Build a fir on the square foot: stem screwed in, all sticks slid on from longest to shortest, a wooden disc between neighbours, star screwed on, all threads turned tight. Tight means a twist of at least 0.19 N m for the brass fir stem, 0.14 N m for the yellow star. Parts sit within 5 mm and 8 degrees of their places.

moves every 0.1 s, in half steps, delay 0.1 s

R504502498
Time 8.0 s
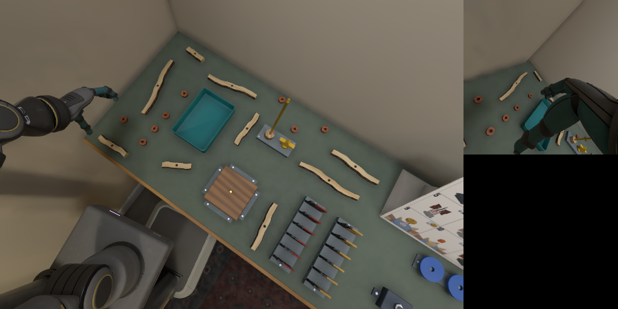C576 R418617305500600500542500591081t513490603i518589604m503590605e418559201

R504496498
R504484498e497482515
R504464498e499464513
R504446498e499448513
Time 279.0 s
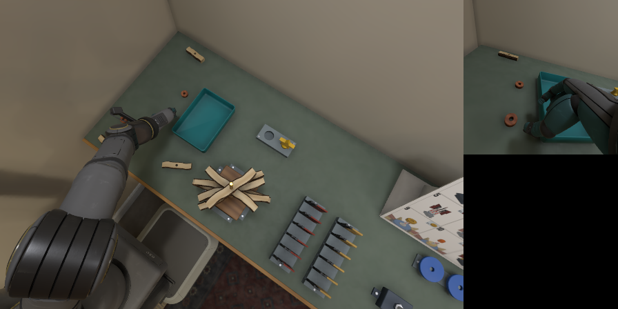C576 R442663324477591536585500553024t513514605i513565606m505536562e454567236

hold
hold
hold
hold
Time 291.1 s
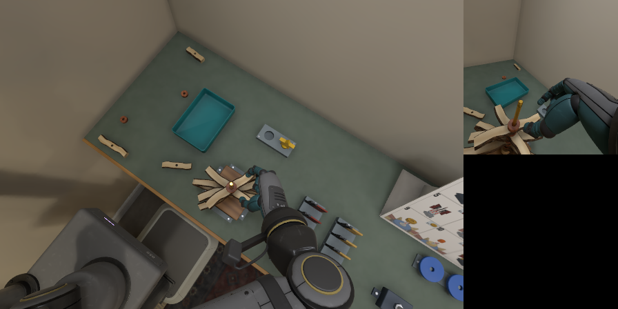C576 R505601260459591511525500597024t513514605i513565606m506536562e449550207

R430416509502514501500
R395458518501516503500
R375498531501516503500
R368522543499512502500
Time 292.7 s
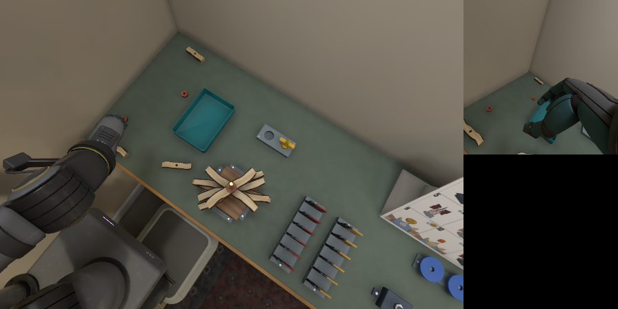C576 R432605288462591517541500591024t513514605i513565606m506536563e402544192

R384578544500506500500
R396594535500506500500
R412612526500508500500
R429626514498508499500
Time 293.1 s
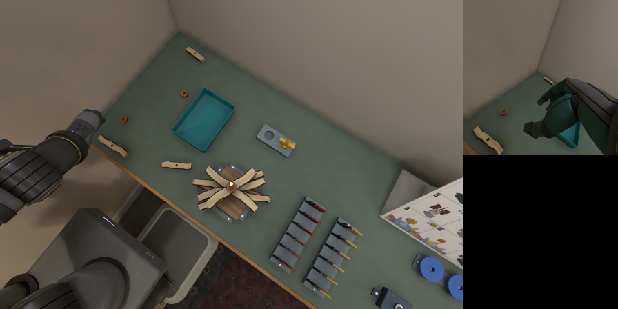C576 R414617296463591518544500590024t513514605i513565606m506536563e402544192

R447638501498510499500
R455638504502508501500
R463640502505506503500
R473642497505506503500
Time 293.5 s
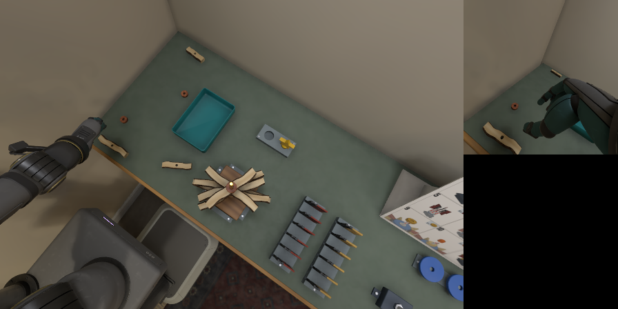C576 R403637300464591519548501587024t513514605i513565606m506536563e415542205

R483638494503508502500
R482626495
R483600496500506500500
R491572496
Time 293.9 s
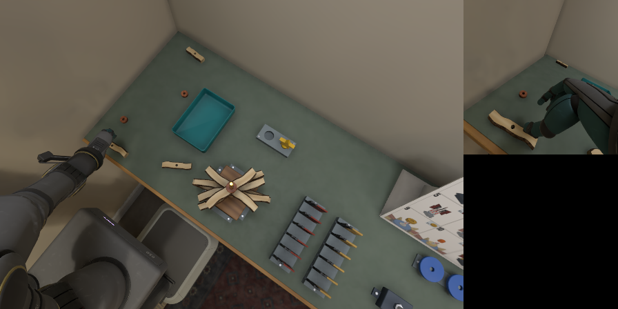C576 R400658299464591522551500586024t513514605i513565606m506536563e439551227

R497542498
hold
hold
hold
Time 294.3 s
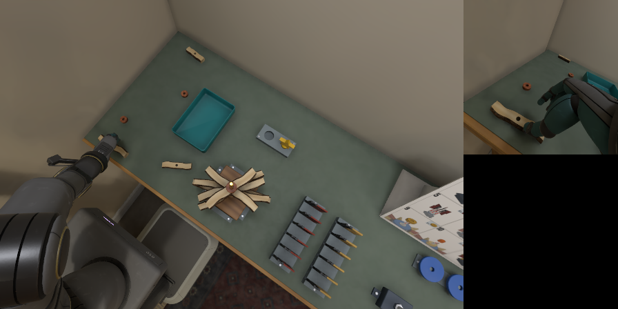C576 R398664299464591522553500585024t513514605i513565606m506536563e443559236

hold
R495518504
R487538509502502501500
R481556511
R481564511
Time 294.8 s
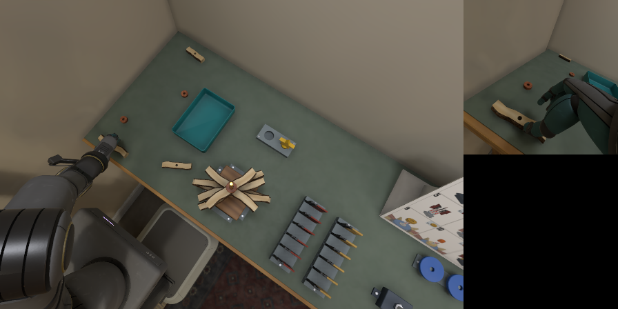C576 R397666299464591522553500585024t513514605i513565606m506536563e443561238

R486558507
R491548503
R496532502
hold
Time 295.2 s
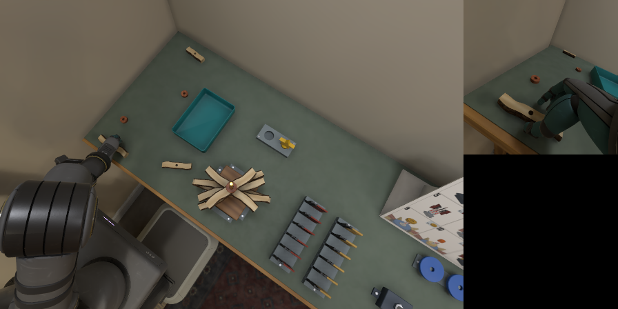C576 R394675301464591523553500585024t513514605i513565606m506536563e444570246

hold
Rt500503500i500497500
Rt500505500i500494500
Rt500505500
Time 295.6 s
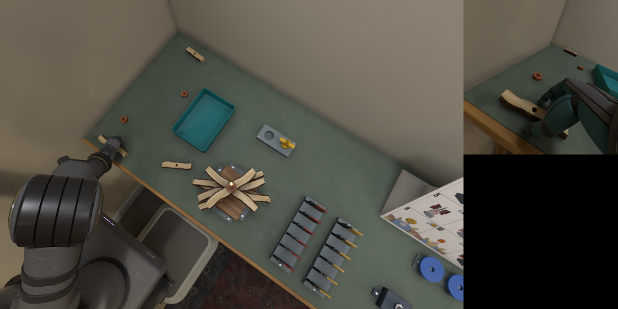C576 R394677301464591523553500585024t513514605i513564606m506536563e444572248

Rt500505500i500494500
Rt500505500i500494500
Rt500505500i500494500
Rt499505500i500494500
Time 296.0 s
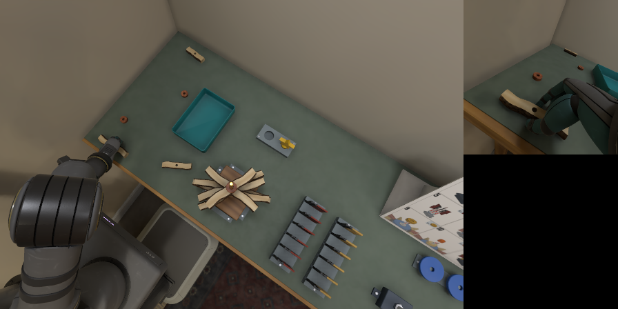C576 R394677301464591523553500585015t513520605i513557606m506536563e444572248

Rt500505500i501494500
Rt500502499i500496499
Rt501507498i501491497m500500498
Rt501513496i502487495m500500497
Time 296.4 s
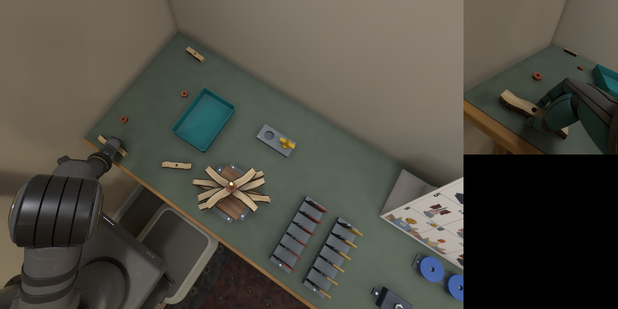C576 R394677301464591523553500585010t513522605i513553606m506536563e444572248

Rt502516495i503486495
Rt502517495i503486495m500500497
Rt501513496i501488496m500500497
Rt501508498i500493498
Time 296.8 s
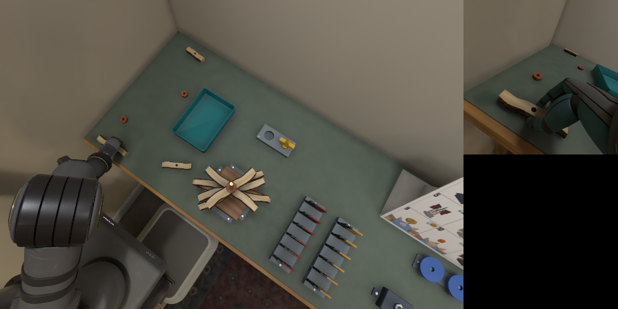C576 R394677301464591523553500585008t513524604i514552605m506537560e444572248

Rm500500497
hold
Rm500500497
hold
R504498498
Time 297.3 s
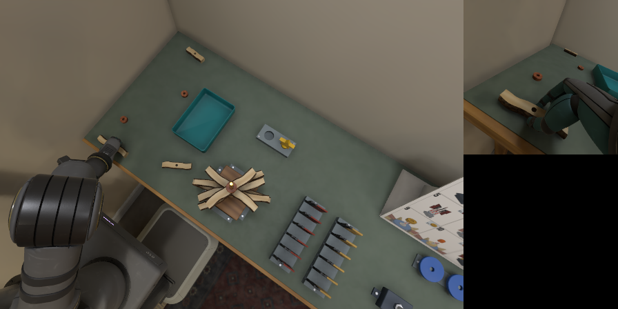C576 R394677301464591523553500585009t513523604i513552605m506537555e444572248

R504480498
R504456498
R504420500
R506392499e465412432
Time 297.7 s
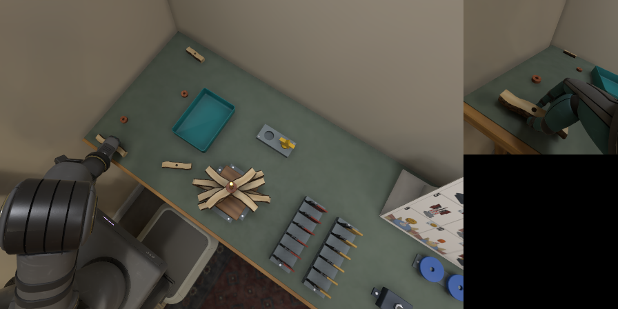C576 R394673301464591523553500585009t513523604i513552605m506537554e443570246

R515368495500502500500e451394402
R528358490t501509498i501491497m500501499
R551358480500506500500t501511498i501490497
R572368470500508500500t501512497i502488496
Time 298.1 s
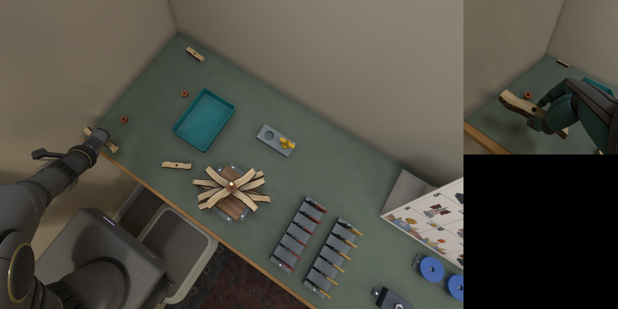C576 R396654301465591523554500584009t513523604i513552605m506537554e438554231

R595390459498510499500t501514496i502487496
R610404454498512499500t502515495i503485495
R619408455500512500500t502517495i503484494e344506395
R625412454503512502500m500500499e375522424
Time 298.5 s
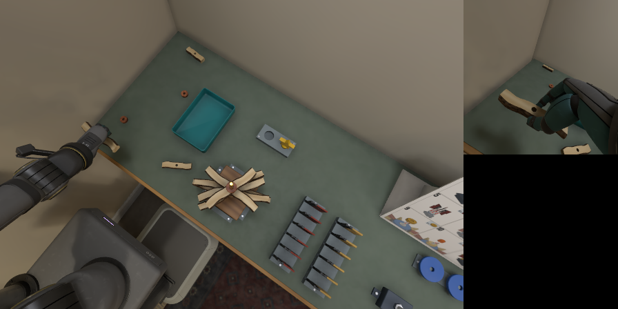C576 R409635297467591524559500581008t513524604i513552606m506538553e414542205

R630420450502514504500i502483494e399526454
R633424452502516501500e419526479
R632420454500516500500
R631420456498516499500
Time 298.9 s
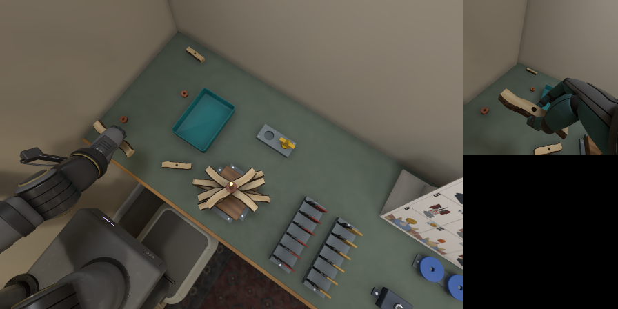C576 R428622290467590528564500577008t513524604i513552605m506538552e398545193

R631418456498516499500
R631420456498516499500
R632422454498516499500
R632424454500516500500
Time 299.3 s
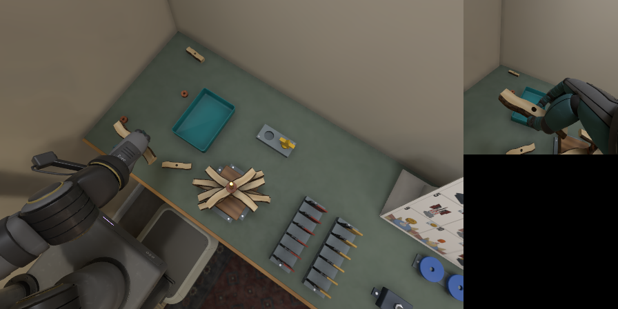C576 R447609284470590530570500571008t513524604i513552606m506538552e394546194

R634432451500518500500t501514496i502486495
R637440446500520500500t501512497i502487496
R639454440500522500500t501510497i502489496e536490526
R641466436498524499500t501509498i502491497
